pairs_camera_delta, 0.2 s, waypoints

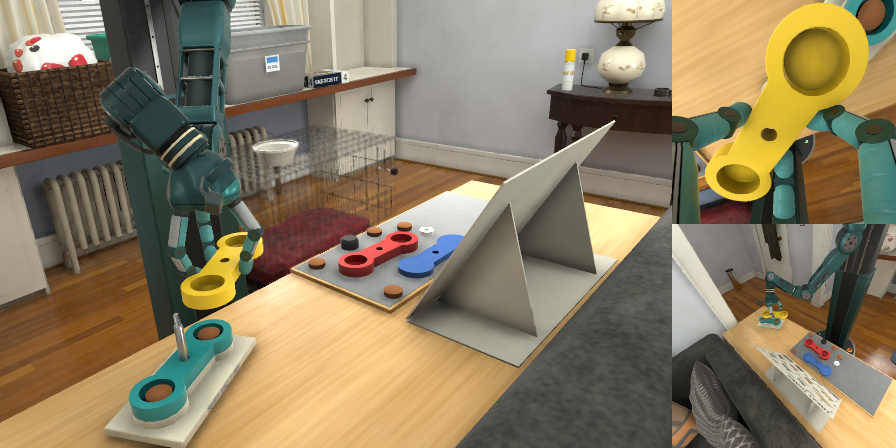R -169 56 768, 7 92 38, -99 1 15, 48, tips 0 -41 153, 25 15 151, -24 14 151. Base. Camera 490, -5 -92 -38

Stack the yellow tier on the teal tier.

position x=-47 y=+0 z=-38 rotation rx=+0.2 ry=+3.2 rz=+1.3 grip=-15 thumb thumb_x=+0 thumb_y=+20 thumb_z=-6 index index_x=-7 index_y=-15 index_z=-5 middle middle_x=+5 middle_y=-14 middle_z=-4 | base forward=+0 left=+0 turn_left=+0.0
